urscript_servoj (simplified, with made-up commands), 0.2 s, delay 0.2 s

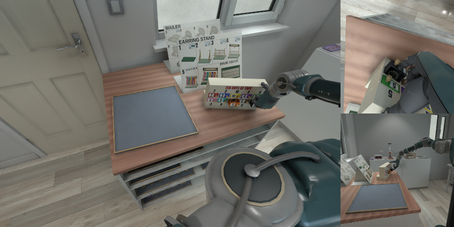R joints 77 130 -104 90 -87 39 13, 121 -770 935, 54 -72 -43, -26 35 -90, 66, tips 15 -10 124, 15 99 125, 7 43 74, -10 40 66, -21 39 59. Torso joints 701. Base. Head -50 48. Camera 99 -64 1421, 43 -51 -74, -77 -64 0
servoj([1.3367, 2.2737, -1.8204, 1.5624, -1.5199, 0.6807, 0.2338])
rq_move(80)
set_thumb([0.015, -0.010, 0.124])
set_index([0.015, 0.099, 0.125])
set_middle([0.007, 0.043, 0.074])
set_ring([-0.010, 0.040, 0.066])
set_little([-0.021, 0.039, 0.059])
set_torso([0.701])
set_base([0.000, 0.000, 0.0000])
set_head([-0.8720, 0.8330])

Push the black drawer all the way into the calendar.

servoj([1.3511, 2.2749, -1.8486, 1.5650, -1.5431, 0.6312, 0.2440])
rq_move(121)
set_thumb([0.014, 0.014, 0.127])
set_index([0.016, 0.093, 0.127])
set_ring([-0.010, 0.041, 0.065])
set_base([0.000, 0.000, 0.0003])
